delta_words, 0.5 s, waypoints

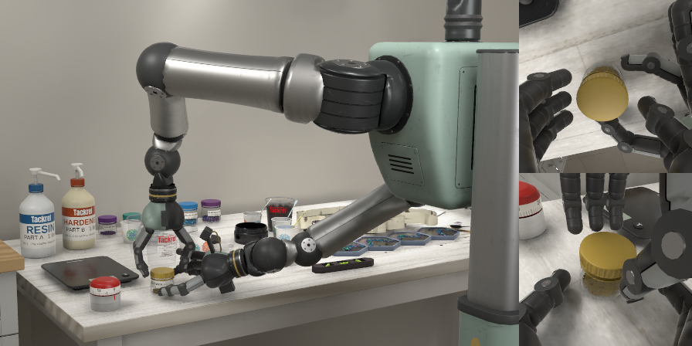R -191 520 1765, -93 31 19, 14 -20 97, 68, tips 0 -44 145, 23 99 132, 0 42 146, -23 98 133. L -206 487 1768, 0 100 1, 98 0 19, 65, tips 0 41 145, 23 -40 147, 0 -41 146, -23 -40 147. Camera 548, 0 16 99, 100 -1 0

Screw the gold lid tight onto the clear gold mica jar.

R right 46 up 45 near 9 ccw 2 tipright 2 open 12t500494500i500504496m500506500r500505495 L left 27 up 79 near 29 ccw 5 open 2t500501500i500499500m500500500r500499500
